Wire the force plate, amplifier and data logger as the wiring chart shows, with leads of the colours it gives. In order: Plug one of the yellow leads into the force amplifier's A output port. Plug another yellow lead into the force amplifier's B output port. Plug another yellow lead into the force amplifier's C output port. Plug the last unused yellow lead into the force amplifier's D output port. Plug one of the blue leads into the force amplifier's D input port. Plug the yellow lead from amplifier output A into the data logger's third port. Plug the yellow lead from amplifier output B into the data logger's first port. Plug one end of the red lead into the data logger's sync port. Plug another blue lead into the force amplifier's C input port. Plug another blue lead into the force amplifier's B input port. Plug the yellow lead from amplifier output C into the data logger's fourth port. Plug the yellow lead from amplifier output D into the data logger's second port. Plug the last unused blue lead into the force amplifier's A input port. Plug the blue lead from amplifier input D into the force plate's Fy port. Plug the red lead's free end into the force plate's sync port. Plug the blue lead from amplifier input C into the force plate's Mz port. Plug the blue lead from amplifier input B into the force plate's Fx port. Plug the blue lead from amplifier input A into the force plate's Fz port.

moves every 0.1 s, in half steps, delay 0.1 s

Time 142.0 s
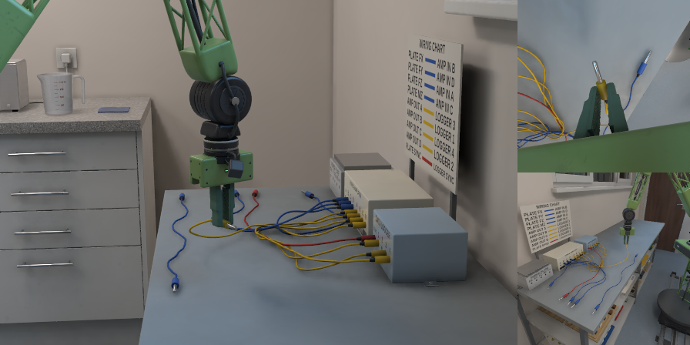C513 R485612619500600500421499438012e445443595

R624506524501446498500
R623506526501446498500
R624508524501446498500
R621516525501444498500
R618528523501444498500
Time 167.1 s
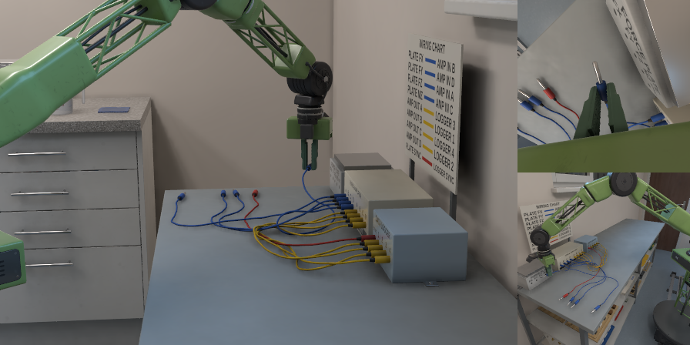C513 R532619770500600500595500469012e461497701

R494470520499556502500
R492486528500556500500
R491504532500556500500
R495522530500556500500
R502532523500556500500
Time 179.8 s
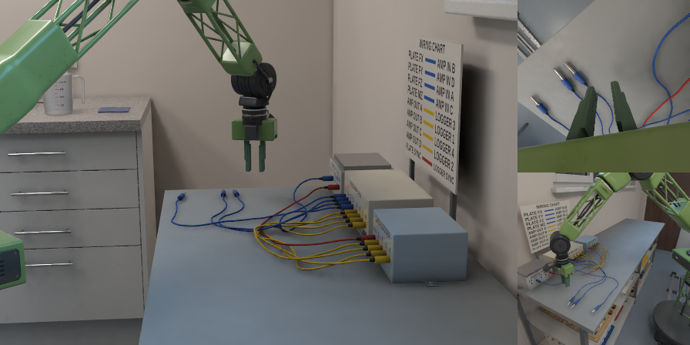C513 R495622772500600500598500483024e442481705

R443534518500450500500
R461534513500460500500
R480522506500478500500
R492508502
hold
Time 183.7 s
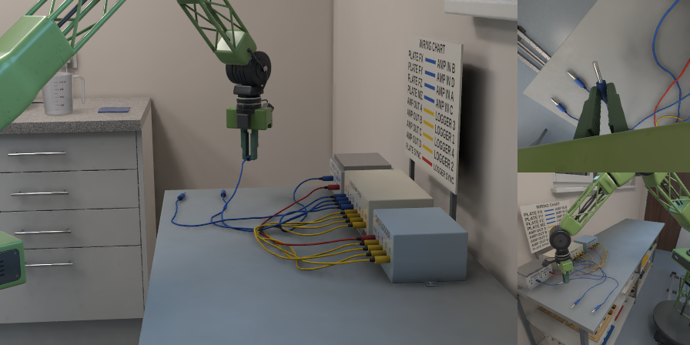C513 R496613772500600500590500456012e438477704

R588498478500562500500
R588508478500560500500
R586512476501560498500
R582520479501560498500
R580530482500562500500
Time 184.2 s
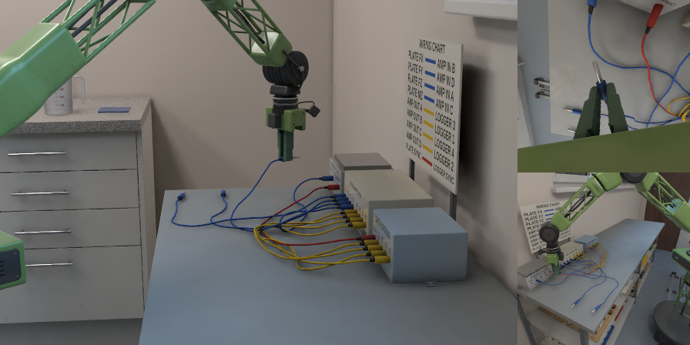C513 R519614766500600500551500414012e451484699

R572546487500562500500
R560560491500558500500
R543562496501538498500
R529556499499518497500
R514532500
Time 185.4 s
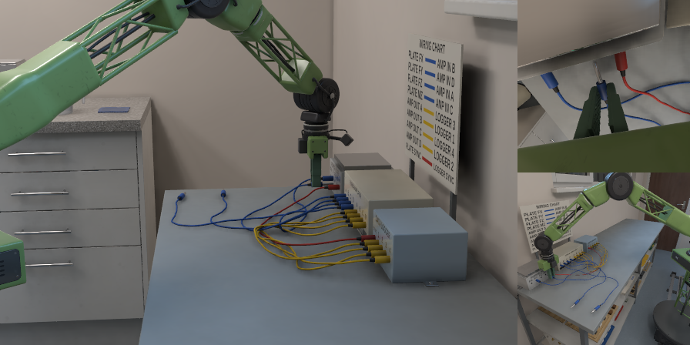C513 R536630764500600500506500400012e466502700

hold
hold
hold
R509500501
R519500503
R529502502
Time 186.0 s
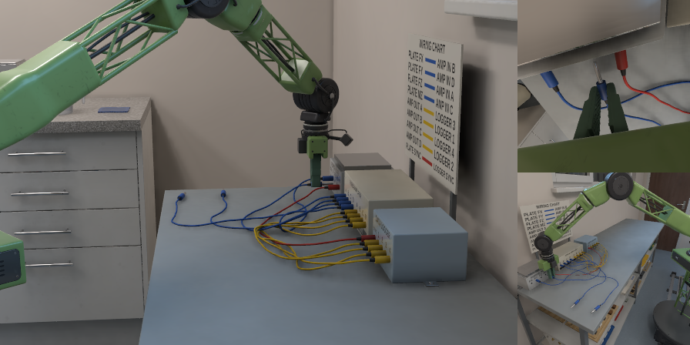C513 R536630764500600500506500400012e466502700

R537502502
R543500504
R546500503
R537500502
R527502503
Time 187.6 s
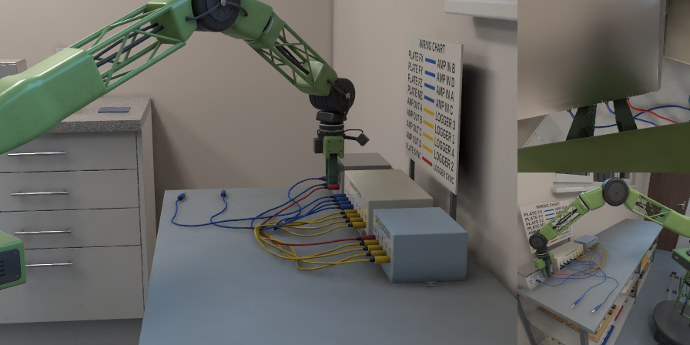C513 R546630764500600501506501400024e471509699

hold
R490476501500494500500
R473454502500486500500
R444448507500468500500
R420464513499450502500
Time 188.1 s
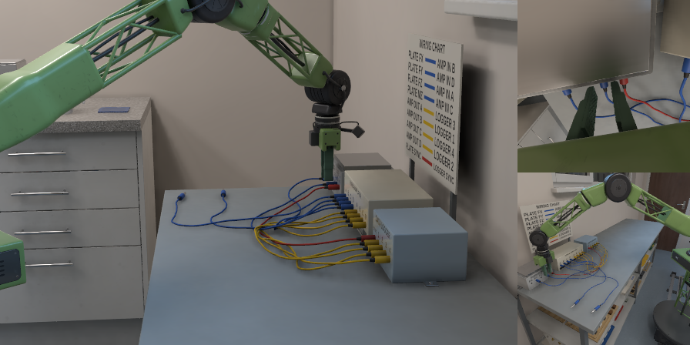C513 R542624765500600501514501401024e468504698

R407478516500440500500
R402488516500440500500
R399496517500440500500
R400500519499440502500
R399498517499440502500
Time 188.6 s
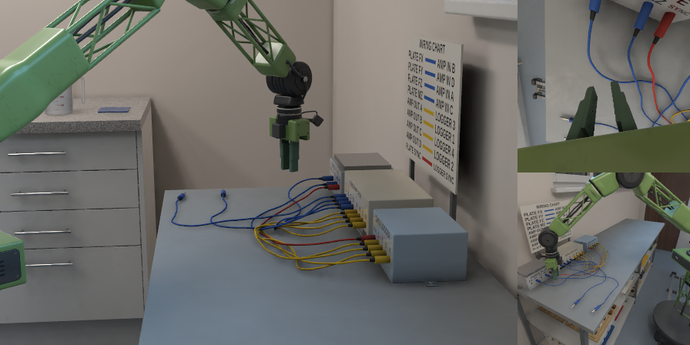C513 R516620769500600501563500422024e454489701

R400500515500440500500
R399502517500440500500
R401506518500440500500
R404518517499440502500
R409526516499442502500
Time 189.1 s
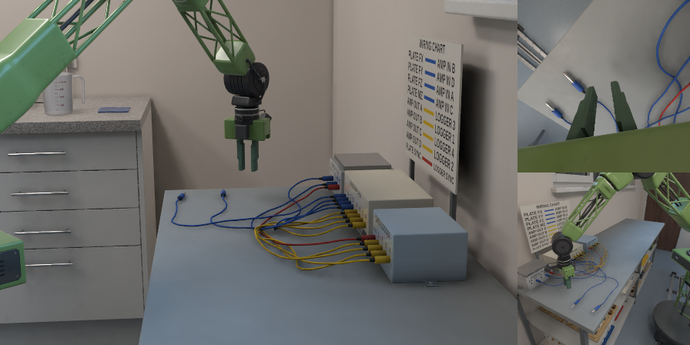C513 R490621773500600501595500468024e439480706

R428536513500450500500
R450540508500462500500
R475526503500480500500
hold
hold
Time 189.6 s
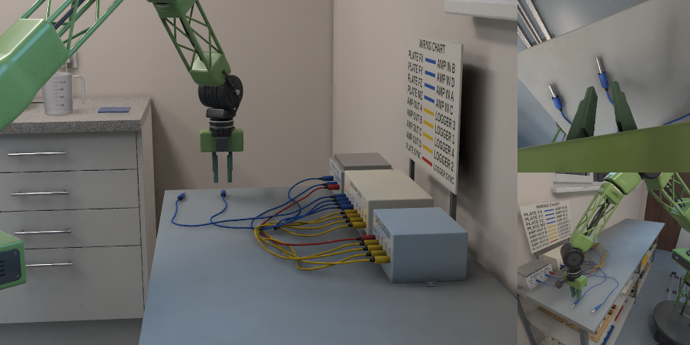C513 R476629776500600500600500502024e432480712

hold
hold
hold
R500516500500498500500
R502532501
R502540501
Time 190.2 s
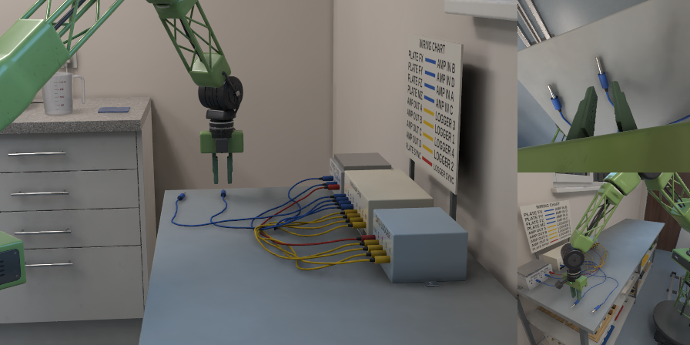C513 R476631775500600500600500503024e432481712

R501534498
R499526497
R500520500
R500510500
R500504500
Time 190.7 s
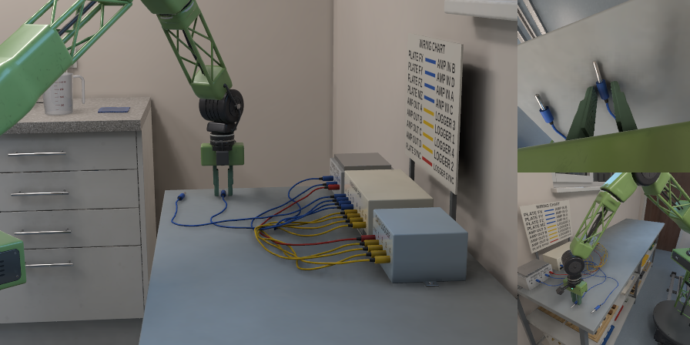C513 R476638775500600500600500503024e434486715

R500500500500498500476
hold
hold
hold
hold
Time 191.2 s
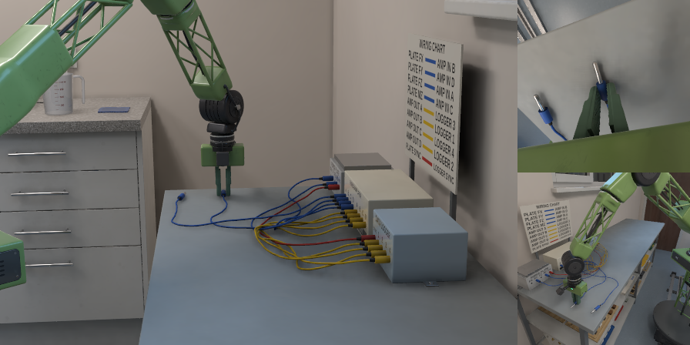C513 R476638775500600500600500503013e434486715

hold
hold
hold
R500476500500506500500
R500448500500512500500
R504420500500530500500
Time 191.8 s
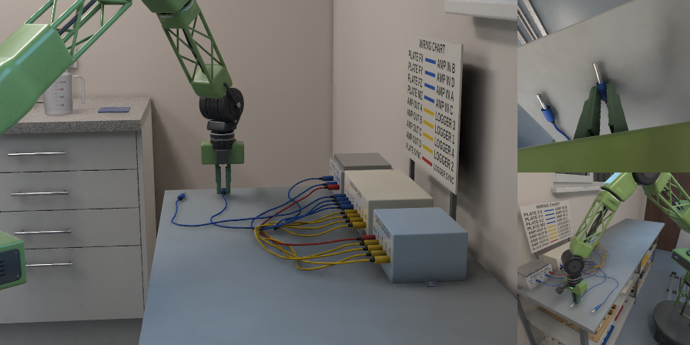C513 R476635776500600500600500500012e434485714

R514410504499546502500
R535414508499554502500
R556426512500558500500
R578452519500558500500
R590474522500556500500
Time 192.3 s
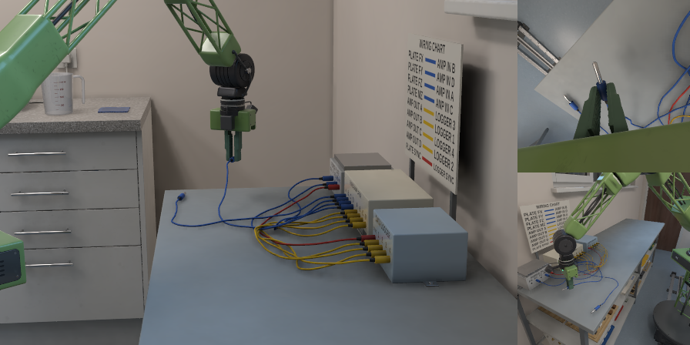C513 R485614778500600500590500457012e432476707

R598494524500556500500
R598504524500556500500
R598506524501556498500
R596512523501558498500
R596520521501558498500
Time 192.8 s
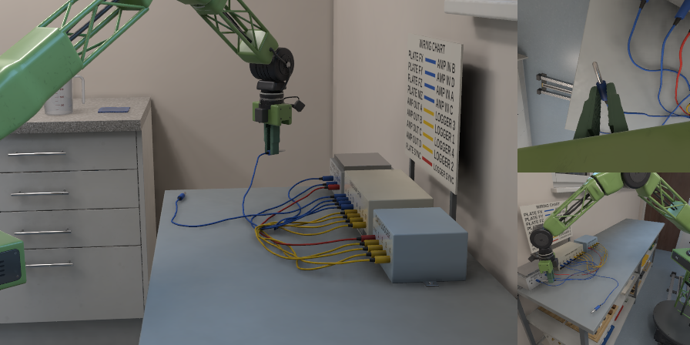C513 R511613784499600500556500417012e446488708

R594532520500556500500
R582550517500556500500
R568564512501552498500
R545564507501534498500
R527554506501516498500
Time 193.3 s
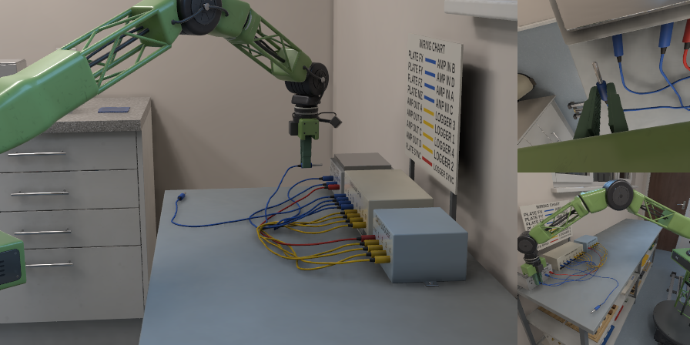C513 R532625788499600500510500400012e460511712

R513530501
R503510499
hold
hold
hold
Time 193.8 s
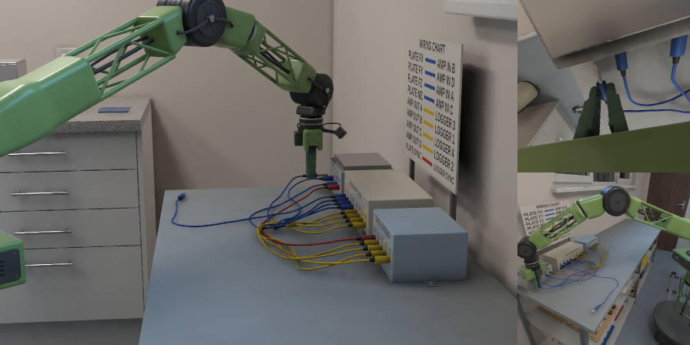C513 R534630789500600500506500400012e463517713

R507500500
R518502502
R528502501
R537500502
R544500502
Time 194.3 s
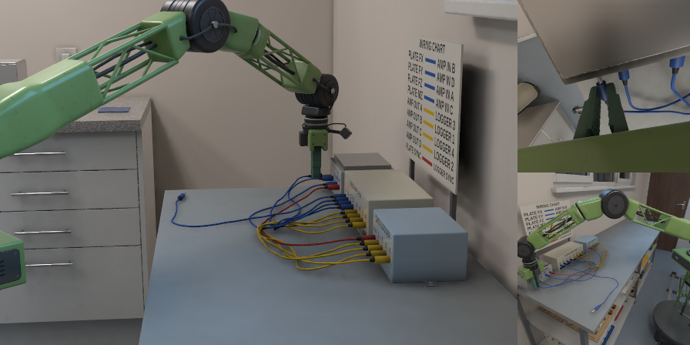C513 R539630789499600500506500400012e465521713

R546500503499500497500
R537500502
hold
R509500501
R502500501
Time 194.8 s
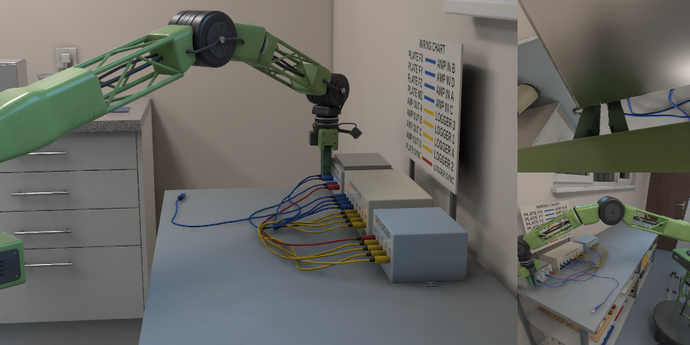C513 R544630789499600499506499400012e468529713

R500500500
hold
hold
R501500498500500500511
hold
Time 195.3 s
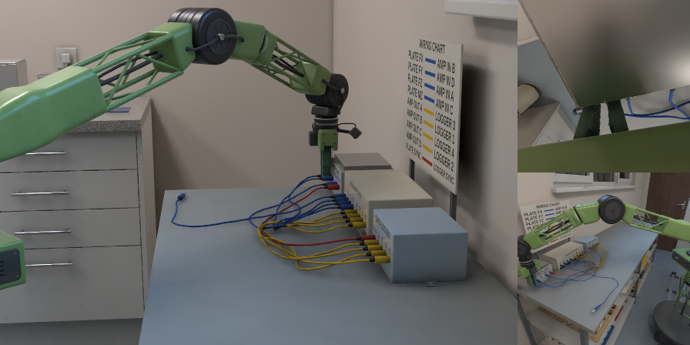C513 R544630789499600500506500400012e468527712

hold
hold
hold
hold
R491478499500498500500
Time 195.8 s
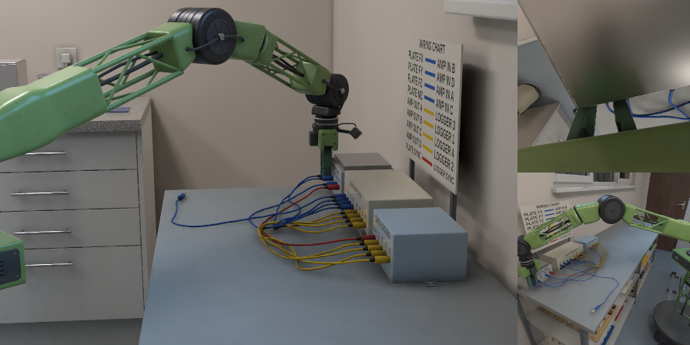C513 R544630789499600500506500400024e468527712

R475456498500492500500
R438448489500476500500
R405460482500462500500
R385474476500454500500
R379488475500452500500
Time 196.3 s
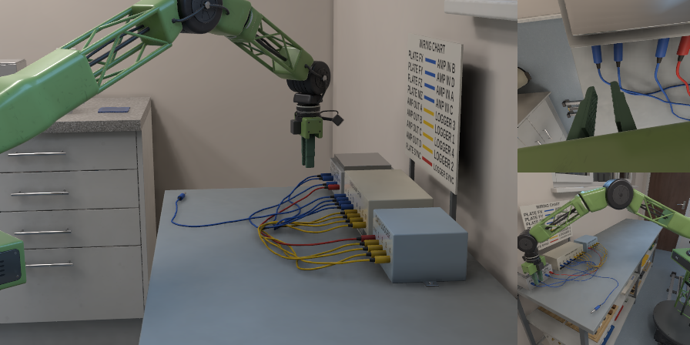C513 R529621786500600501526501404023e460510711

R377498474498452499500
R375498473497452501500
R377498474499452502500
R380500473499452502500
R377498474499452502500
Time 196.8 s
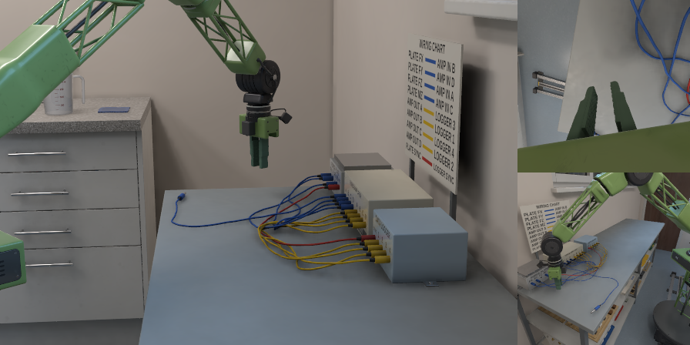C513 R497620779500600500566500425024e442486709

R377500474499452502500
R377502474499452502500
R377504474499452502500
R381518474499452502500
R392532476499454502500
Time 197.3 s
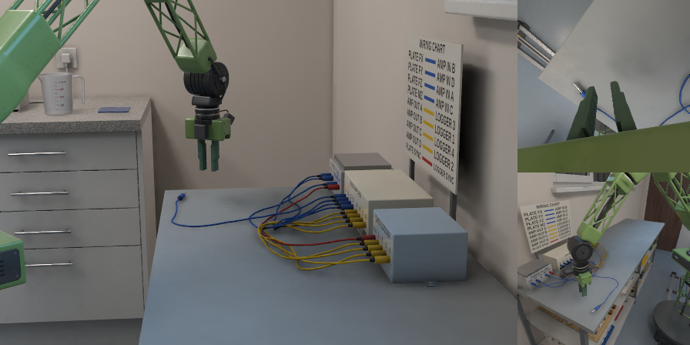C513 R464621772500600500592500461023e425471708

R421538483500464500500
R450536489500476500500
R477524495499488502500
R491508499499496502500
R500500500
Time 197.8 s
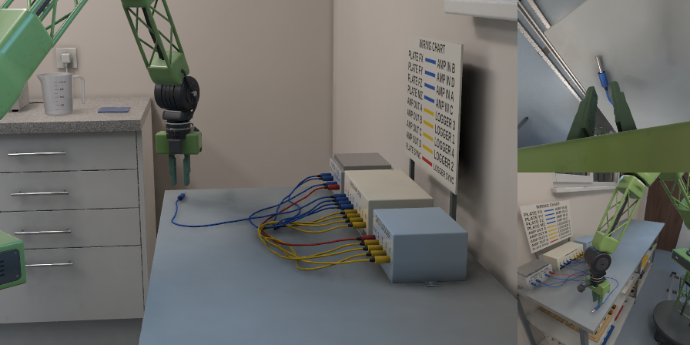C513 R448629768500600500599500484024e417470712

hold
hold
hold
R502516501
R503532499500502500500
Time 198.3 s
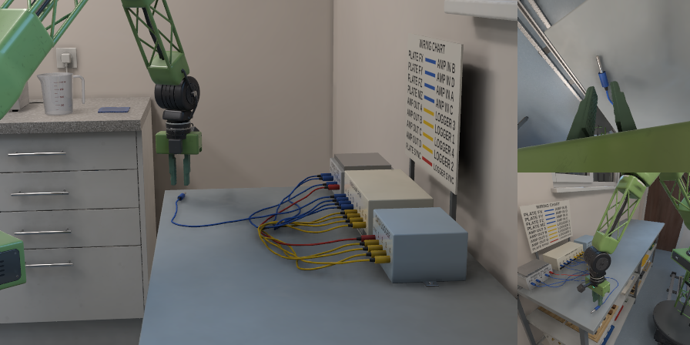C513 R448629768500600500599500484023e417470712

R503538499
R500532500
R500528500
R500522500
R500510500
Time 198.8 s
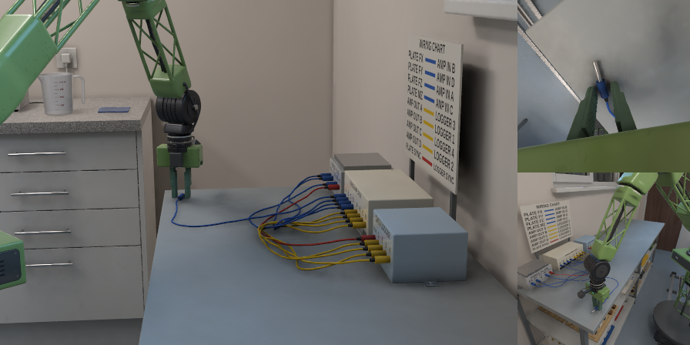C513 R449638768500600500599500483024e419476716

hold
hold
R500500500500500500476
hold
hold
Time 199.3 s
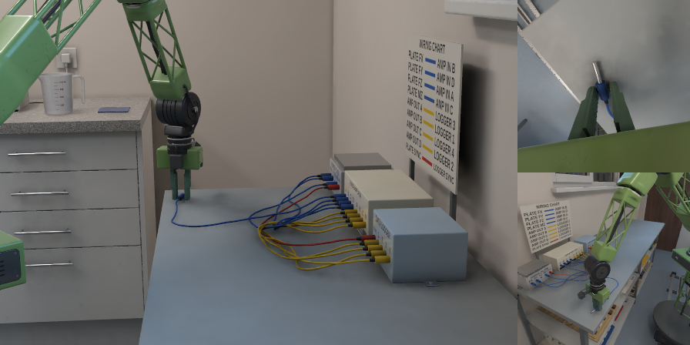C513 R449639768500600500599500483016e419477716

hold
hold
hold
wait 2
R500470500500504500500
R503438499500512500500
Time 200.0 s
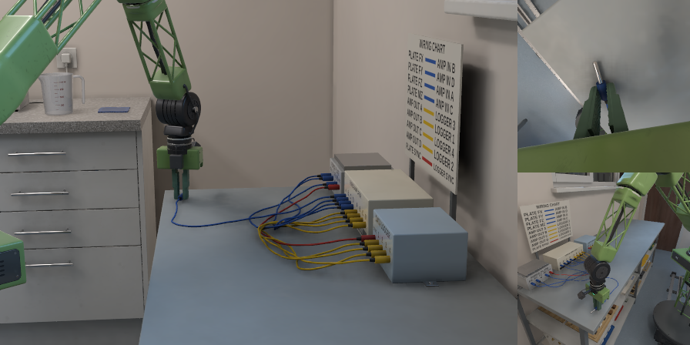C513 R449639768500600500599500483012e419477716

R514404500500526500500
R532392502500540500500
R567404502500548500500
R601434505500550500500
R627472505499550502500
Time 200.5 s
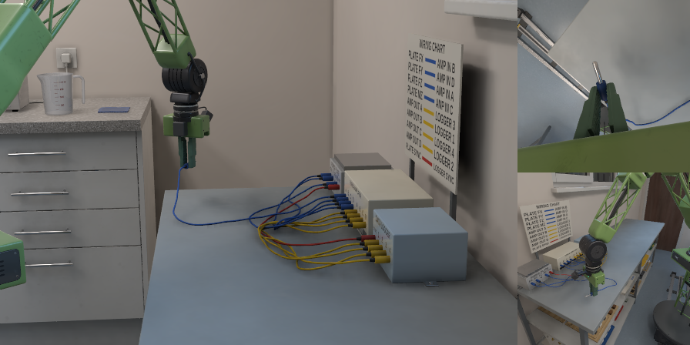C513 R456615769500600500590500457012e418464705

R633494504500550500500
R634504505501548498500
R636506506501548498500
R636506506500550500500
R636508506500550500500
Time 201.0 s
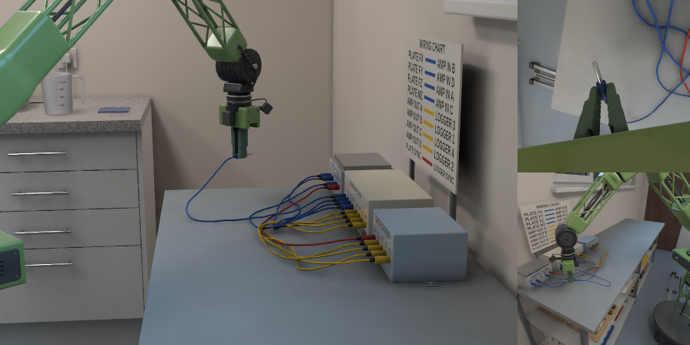C513 R491612770499600500562500422012e436474702

R634514505499548497500
R630522504499548497500
R618548504501548498500
R602572503501546498500
R568576505501532498500
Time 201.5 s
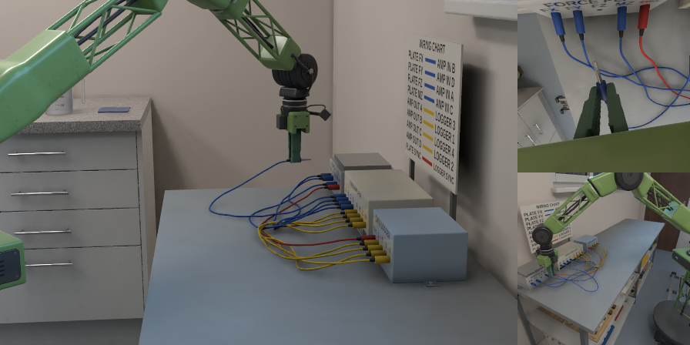C513 R526618772499600500521500402012e457494702

R536562504501514498500
R513534501501504498500
hold
hold
R497500501
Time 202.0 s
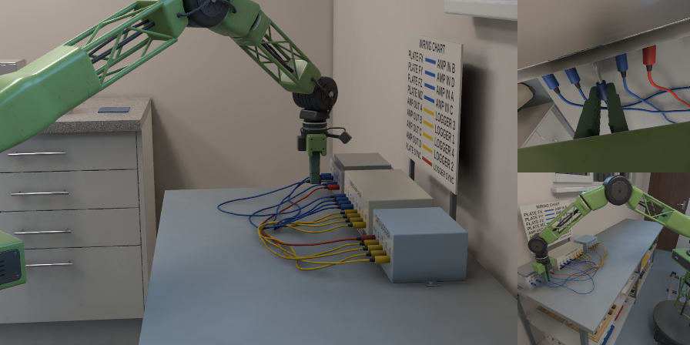C513 R536630772500600500506500400012e465507704

hold
hold
hold
R507500500
R516502501
R527502503
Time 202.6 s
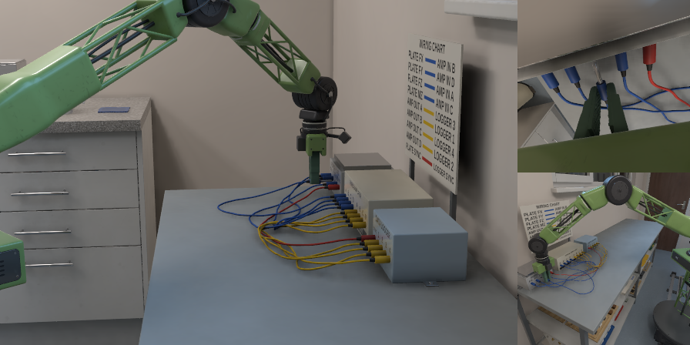C513 R536630772500600500506500400012e465507704

R536500504
R544498502
R546500503
R537500502
R527500503
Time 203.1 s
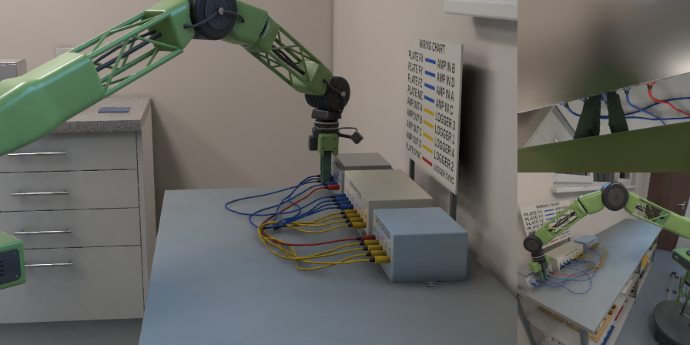C513 R544630773498600499506499400012e469514704

R508500503
R501500503
R499500502
hold
hold
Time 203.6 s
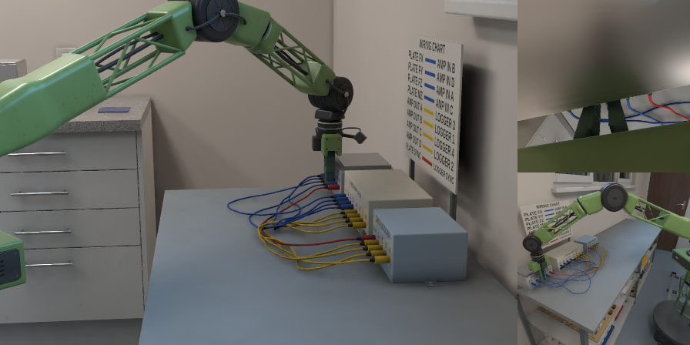C513 R545630773499600500506500400012e470514704

R503500499498500499512
hold
R500500500
hold
hold
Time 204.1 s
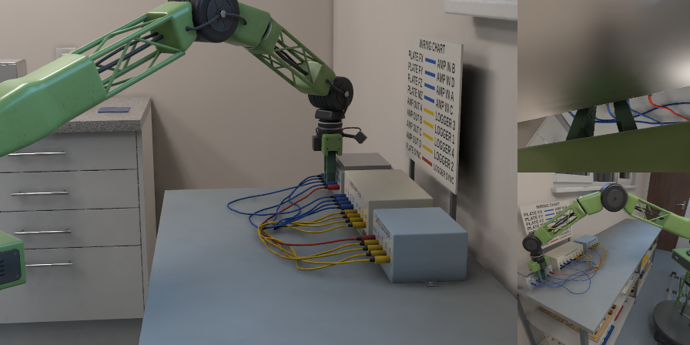C513 R546630773500600500506500400024e470514704

hold
R496474500
R491446499500500500540
R473412497501500498540
R454400497500500500540
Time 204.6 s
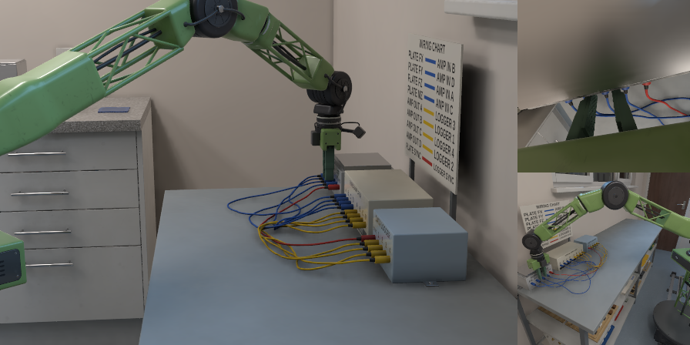C513 R544625773500600500506500400024e468511703

R434394496500500500540
R427408496500500500535
R434430496
R452452498
R477478499
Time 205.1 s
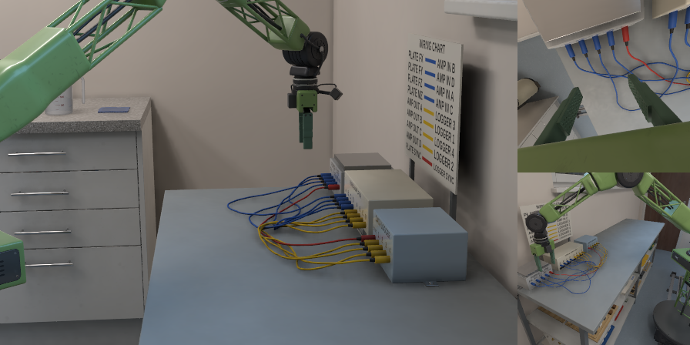C513 R528601772501600500506500400079e455487699

hold
hold
hold
hold
hold
